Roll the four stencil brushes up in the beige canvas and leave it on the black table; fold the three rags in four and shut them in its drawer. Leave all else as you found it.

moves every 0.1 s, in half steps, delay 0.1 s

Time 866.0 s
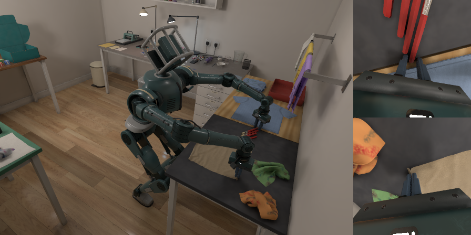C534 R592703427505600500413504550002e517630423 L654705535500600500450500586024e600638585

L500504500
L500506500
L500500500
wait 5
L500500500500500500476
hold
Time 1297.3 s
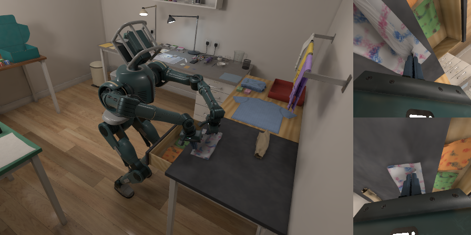C534 R540696467531594513411524538002e459612436 L565695502496593536484464592002e542633552

R505514496 L515520489487500493500
R505514496 L515518489485500494500
R504514495 L515516489486500495500
R504512495e501514496 L517512490486500495500
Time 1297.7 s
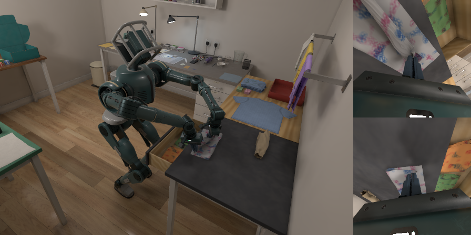C534 R541699466531594514411524538002e460614436 L568699500500596527483473595002e544634555

R504508495e500520493 L513508492488502496500
R502506497e500520493 L512504494490500497500
hold
hold
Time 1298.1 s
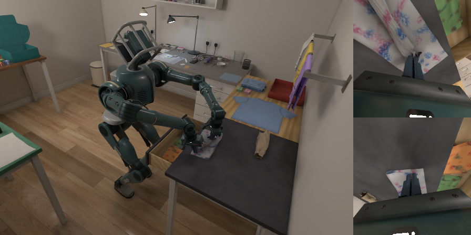C534 R542701465531594514411524538002e460617435 L571701498502598519483481597002e546634557

hold
R503490500502500501500
R506478499503498502500
R508468499506498502500
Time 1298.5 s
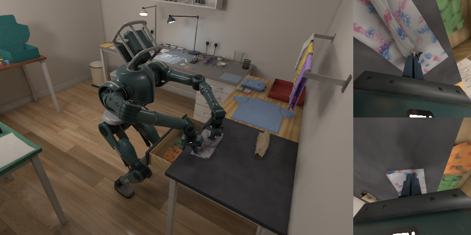C534 R542699465531594514411523538002e460617435 L571701498502598519483481597002e546634557

R511464498508498503500
R516464499508498503500
R517464500508500503500
R518466498506500502500
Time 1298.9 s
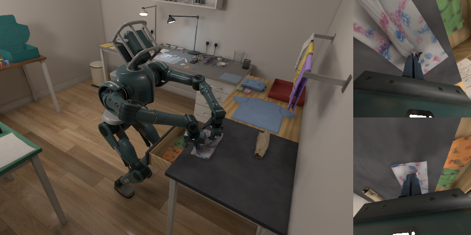C534 R545692465529594520410519538002e460617435 L571701498502598519483481597002e546634557

R521466495506498502500
R523468495 L502502501
R526468494
R530470492
